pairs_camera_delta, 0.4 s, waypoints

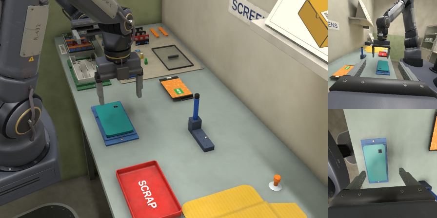R -121 -36 1006, -1 82 57, 93 -20 31, 97. L -221 -229 1155, 37 54 -76, -93 21 -31, 94. Base. Camera 640, 1 -82 -58

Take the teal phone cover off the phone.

R: position x=+1 y=+13 z=+12 rotation rx=+0.1 ry=+0.1 rz=+0.0 | L: position x=+0 y=+0 z=+0 rotation rx=+0.1 ry=+0.0 rz=+0.0 | base forward=+0 left=+0 turn_left=+0.0
